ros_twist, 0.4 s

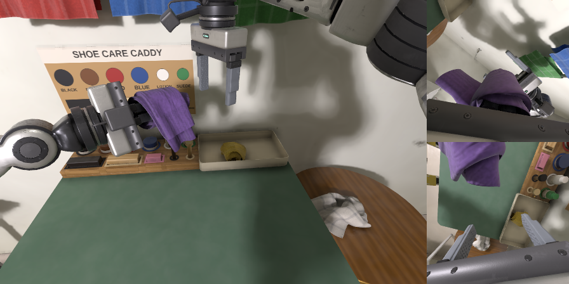R 535 -77 1098, 0 0 -100, 89 46 0, 84. L 488 19 1095, 46 -89 0, 43 23 87, 3. Base. Head -8 36. Camera 127 -12 1266, 80 -11 -59, -14 -99 0

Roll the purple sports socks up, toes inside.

right_twist: {linear: {x: 0.000, y: 0.000, z: 0.000}, angular: {x: 0.00, y: 0.00, z: 0.00}}
right_gripper: {position: 0.084}
left_twist: {linear: {x: 0.000, y: 0.000, z: 0.000}, angular: {x: -0.29, y: 0.58, z: -0.01}}
left_gripper: {position: 0.000}
cmd_vel: {linear: {x: 0.000, y: 0.000}, angular: {z: 0.000}}
head: {pan: 0.00, tilt: 0.00}
